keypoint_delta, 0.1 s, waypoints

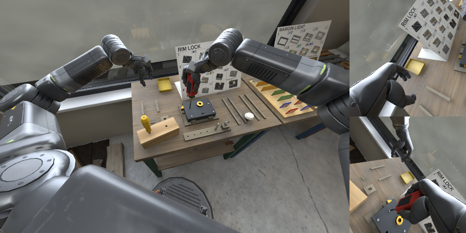R 62 351 414, 1 100 1, -59 0 80, 36, tips 15 19 124, 20 69 125, 4 70 125, -13 70 122, -27 67 109. L -153 386 508, 0 100 0, -35 0 -94, 46, tips 15 -17 124, 23 -77 125, 6 -77 126, -10 -40 66, -22 -39 59. Base. Head 21 51. Camera 558, -2 81 58, 100 2 0

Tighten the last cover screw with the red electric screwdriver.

R500503500491499513510499488t503541485i500477492m501488495r500494498l500500500 L500500500499500496502500504t500501500i500500500m500500500r500500500l501500499 B500500499 E496500
